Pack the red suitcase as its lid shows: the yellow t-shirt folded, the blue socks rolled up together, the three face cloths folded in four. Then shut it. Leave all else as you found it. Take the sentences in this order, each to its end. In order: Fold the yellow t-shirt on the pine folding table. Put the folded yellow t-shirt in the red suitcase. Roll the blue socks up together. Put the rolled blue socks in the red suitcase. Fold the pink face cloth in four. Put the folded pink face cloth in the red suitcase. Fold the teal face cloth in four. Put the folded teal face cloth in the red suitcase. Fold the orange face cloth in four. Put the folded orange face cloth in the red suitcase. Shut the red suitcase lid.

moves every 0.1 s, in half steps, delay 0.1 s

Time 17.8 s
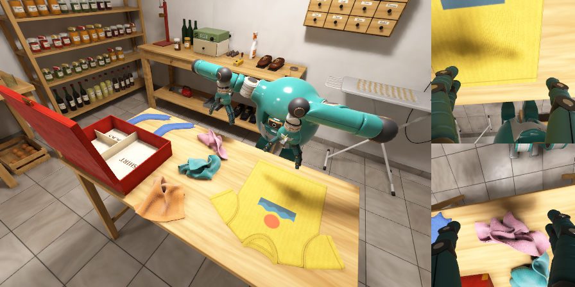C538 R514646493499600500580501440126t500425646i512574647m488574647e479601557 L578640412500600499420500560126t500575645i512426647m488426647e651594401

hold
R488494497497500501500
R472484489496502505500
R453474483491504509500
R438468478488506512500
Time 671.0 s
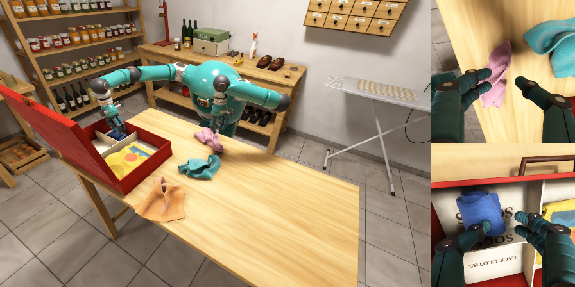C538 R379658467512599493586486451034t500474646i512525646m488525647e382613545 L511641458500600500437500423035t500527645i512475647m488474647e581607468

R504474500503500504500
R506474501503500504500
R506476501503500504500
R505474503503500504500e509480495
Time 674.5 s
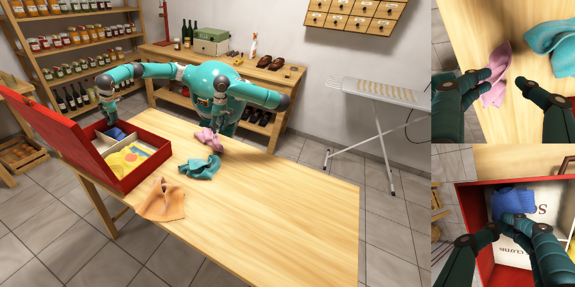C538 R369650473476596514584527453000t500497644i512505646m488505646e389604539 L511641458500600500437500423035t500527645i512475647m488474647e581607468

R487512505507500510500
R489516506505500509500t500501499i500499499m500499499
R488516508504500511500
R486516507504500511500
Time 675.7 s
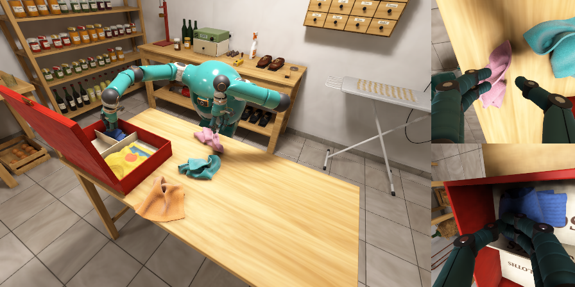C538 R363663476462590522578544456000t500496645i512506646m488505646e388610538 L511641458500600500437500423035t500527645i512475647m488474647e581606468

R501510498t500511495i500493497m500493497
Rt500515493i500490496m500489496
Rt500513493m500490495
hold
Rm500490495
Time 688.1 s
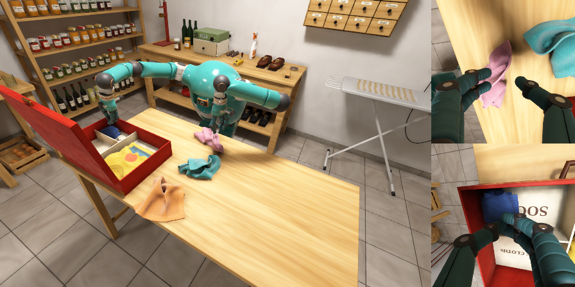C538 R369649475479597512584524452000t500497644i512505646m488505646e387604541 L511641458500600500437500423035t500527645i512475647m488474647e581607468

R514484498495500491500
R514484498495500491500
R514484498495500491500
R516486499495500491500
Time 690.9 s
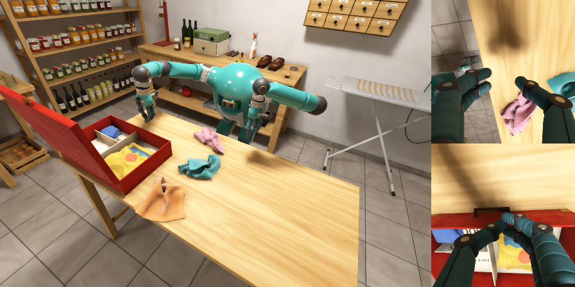C538 R420642472492600505586509451000t500497645i512505646m488505646e427601541 L554641456500600500436500423035t500527645i512475647m488474647e622607466

B493514500
B496508500
hold
hold
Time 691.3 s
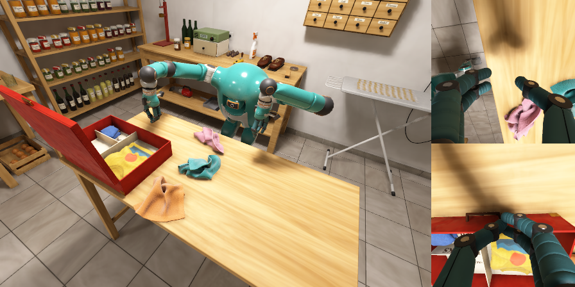C538 R426642471492600505586509451000t500497645i512505646m488505646e435601541 L560641456500600500436500423035t500527645i512475647m488474647e630607466

hold
hold
hold
hold
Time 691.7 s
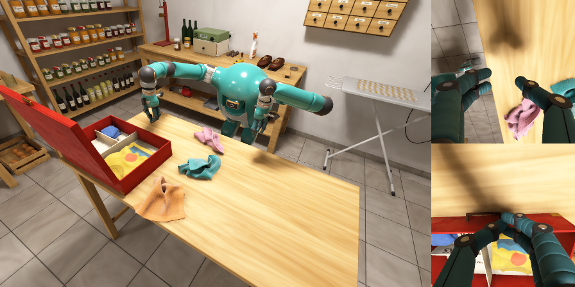C538 R425642471492600505586509451000t500497645i512505646m488505646e435601541 L559641456500600500436500423035t500527645i512475647m488474647e629607466

hold
hold
R514496504499492502500t500499500i500501500m500500499 L492500498t500499500i500502500m500502500
R529494509501482503500t500492501i500507501m500507501 L482500496500498500500t500495499i500505499m500504499
R542492513500474504500t500482501i500515501m500515501 L474502494t500499500i500502500m500502500
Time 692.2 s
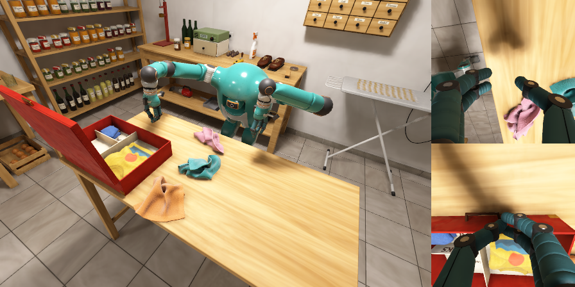C538 R427641472491600504588510454000t500496645i512506646m488506646e434601542 L558641456500600500437500423033t500526645i512476647m488475647e629607465

R551492517500470504500t500480501i500517501m500517501 L468502494500498500500i500499500
R555492519502468505500i500513500 L465502495500496500500m500499500
R555494519502468505500e497482512 L465504495
R554494516500468504500e500474515 L466504493500498500500e470496488
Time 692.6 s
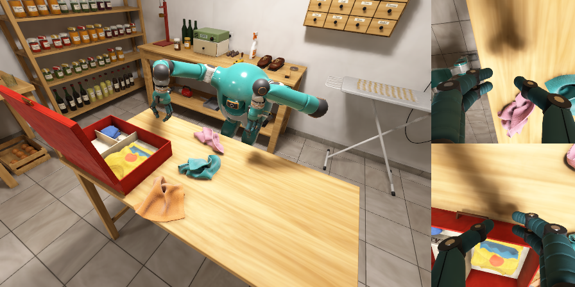C538 R440640476486599502597514478030t500476646i512523647m488523647e432599546 L550642454500600500439500421032t500525645i512476647m488476646e621608461

R553496518500466504500i500501500e499480511 L467504496500498500500e472486494
R553498518503466504500e499490506 L467504496500496500500e471488495
R551498517503468504500 L467504496e473500492
R551500517500468504500 L467506496500498500500
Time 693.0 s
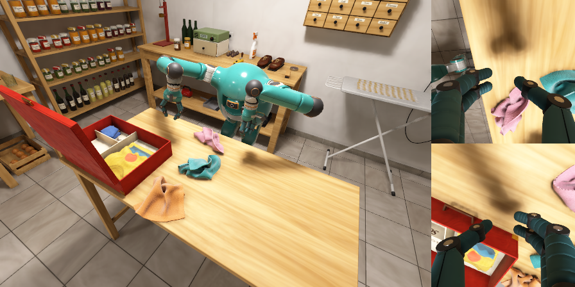C538 R450639479483599499599517500031t500475646i512524647m488523647e432596547 L544642453500600500440501420032t500525645i512476647m488476646e616606460

R551500517500468504500 L469506496498496499500
R551500519500468504500 L468506498
R553500518499468506500 L468506498499498502500
R551502517497468507500 L469506496
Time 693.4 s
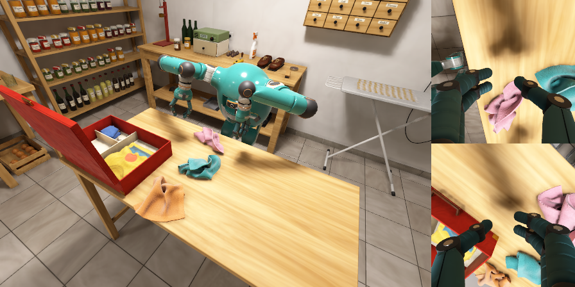C538 R461639483480598494595521523031t500475646i512524647m488523647e432595547 L537644453501600500442500419032t500525645i512476647m488476646e609607458

R551506517496468509500 L470508497500498500500
R551508519493470510500 L470510499
R551510519491470509500e505492498 L467510500500498500500
R549512518491470509500e504490500 L468512498
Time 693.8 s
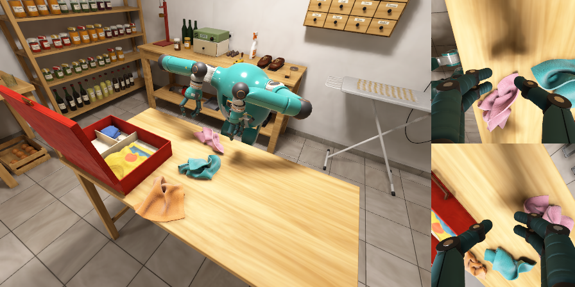C538 R472640487475596485585529543031t500475646i512524647m488523647e433594547 L530646452500600500443500418032t500525645i512476647m488476646e602608457

R549516518493470510500 L470514499500496500500
R549518518493470510500 L471514500
R549518518493470510500 L471514500
R548522520493468510500 L470516499499498502500
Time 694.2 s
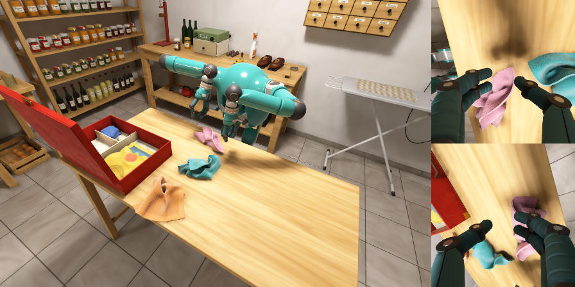C538 R484644491473592472569539561031t500475646i512524647m488523647e435593544 L523649452501600500444501417032t500525645i512476647m488476646e595609456

R547524517493468510500 L469518501
R545524517494470508500 L471518502500498500500
R545524517494472508500 L472516503
R537522515494476508500 L478514501498498499500
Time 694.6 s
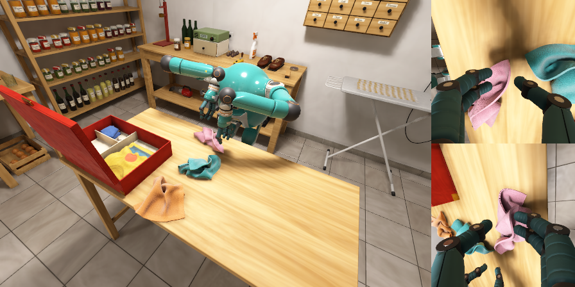C538 R493648494474589462553546571031t500475646i512524647m488524647e438593542 L517652452500600500445501416032t500525645i512476647m488476646e590611456

R525516512496482505500 L484510501
R513508506497490501500
L497502501
hold
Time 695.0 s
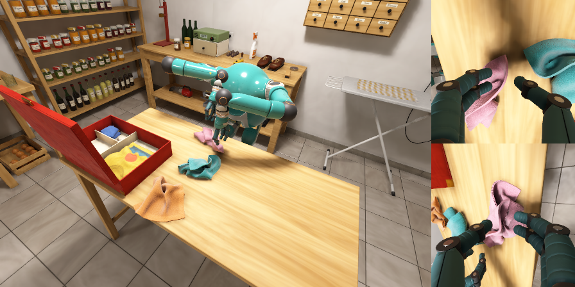C538 R498651496476587456543550575031t500475646i512524647m488524647e440594539 L514654452501600500446500416032t500525645i512476647m488476646e587612456

R500500500
R500502500t500501500i500499500m500498500
R499508497499500502500t500505499i500496499m500496499 L498506499
R497514492498498504500t500503500i500497500m500498500 L498512499
R496518489496494503500t500505499i500496499m500496499 L497520501502500501500
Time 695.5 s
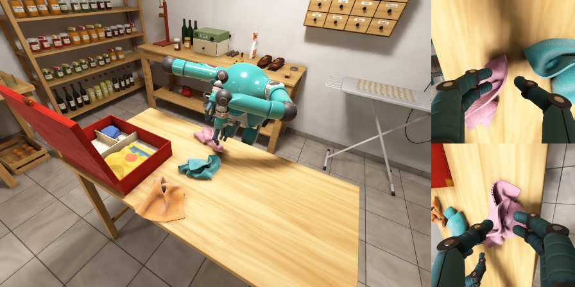C538 R498652495475586456542551575026t500478645i512522646m488521647e440595538 L514655452500600500446500416032t500525645i512476647m488476646e587612456

R494522489494494504500t500499500i500499500m500500499 L497524501
R494522489494494504500t500499500m500501500 L499526502
R494522489495494502500 L500526500499500502500
R494520489495494502500 L500526500
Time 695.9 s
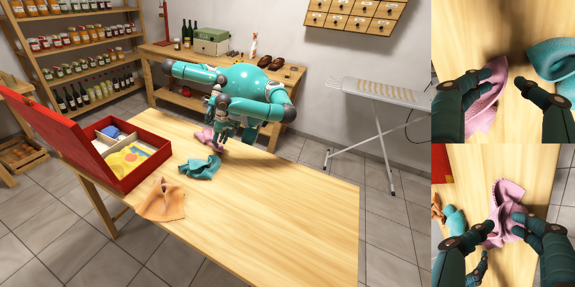C538 R497656493475584452537554575025t500478645i512520646m488521646e439598538 L514660452500600500446500416032t500525645i512476647m488476646e587615456

R494518489496496503500 L500528500
R492516488496496503500e497504501 L500528500
R492512485 L500528500
R491506482 L500526500
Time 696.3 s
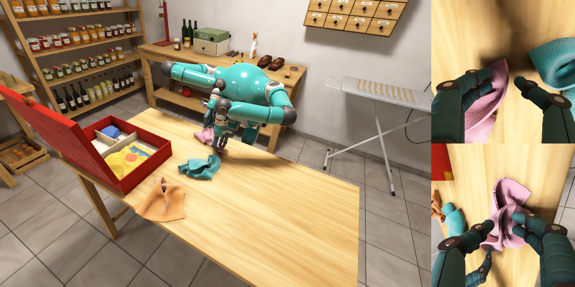C538 R495660490475582448534557575025t500478645i512521646m488521647e438600538 L514666452499600500446500416032t500525645i512476647m488476646e588617455

R491506482 L500524500
R492502483 L500518500
R493500486 L500512500
hold
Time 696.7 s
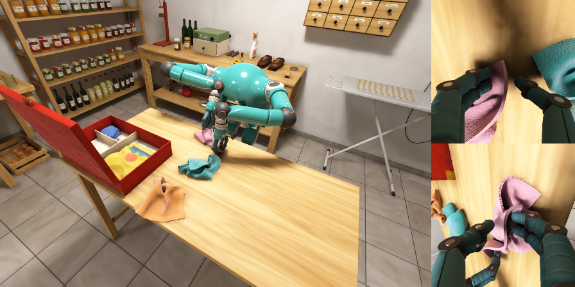C538 R493661486475582448534557575025t500478645i512521646m488521647e437601538 L513671452499600500446500416032t500525645i512476647m488476646e588620455

hold
hold
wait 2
R500502500t500504500i500496500m500495500 L501496498506500496500t500496500i500505500m500504500
L500494496512500492500
